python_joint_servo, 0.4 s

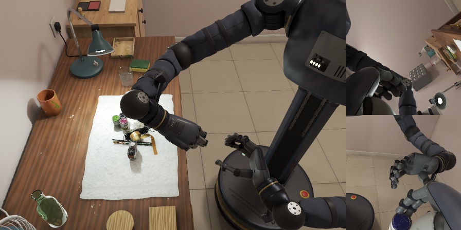R joints 59 34 -45 72 107 -110 -56, 487 -190 1019, -41 2 -91, -21 97 12, 26, tips 16 26 124, 24 66 125, 6 67 126, -10 43 56, -22 42 51. L joints 38 20 -51 83 -51 69 6, 460 -94 1006, 26 -97 0, 97 26 -1, 60, tips 15 -10 124, 21 -84 125, 4 -84 125, -12 -85 122, -27 -87 109. Torso joints 747. Camera 868 73 1653, -48 -44 -76, -67 74 0
right.servo_j([1.022, 0.593, -0.782, 1.261, 1.876, -1.912, -0.984])
right.gripper.move(0.026)
right.move_thumb(0.016, 0.026, 0.124)
right.move_index(0.024, 0.066, 0.125)
right.move_middle(0.006, 0.067, 0.126)
right.move_ring(-0.010, 0.043, 0.056)
right.move_little(-0.022, 0.042, 0.051)
left.servo_j([0.670, 0.352, -0.891, 1.449, -0.888, 1.200, 0.100])
left.gripper.move(0.060)
left.move_thumb(0.015, -0.010, 0.124)
left.move_index(0.021, -0.084, 0.125)
left.move_middle(0.004, -0.084, 0.125)
left.move_ring(-0.012, -0.085, 0.122)
left.move_little(-0.027, -0.087, 0.109)
torso.move(0.747)

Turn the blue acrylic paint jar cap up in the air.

right.servo_j([1.022, 0.593, -0.782, 1.263, 1.876, -1.912, -0.982])
right.gripper.move(0.011)
right.move_thumb(0.017, 0.038, 0.121)
right.move_index(0.023, 0.060, 0.124)
right.move_middle(0.006, 0.062, 0.123)
right.move_ring(-0.010, 0.043, 0.055)
left.servo_j([0.723, 0.212, -0.923, 1.305, -0.907, 1.191, 0.070])
left.move_thumb(0.015, -0.009, 0.124)
left.move_index(0.021, -0.085, 0.126)
left.move_little(-0.027, -0.087, 0.110)
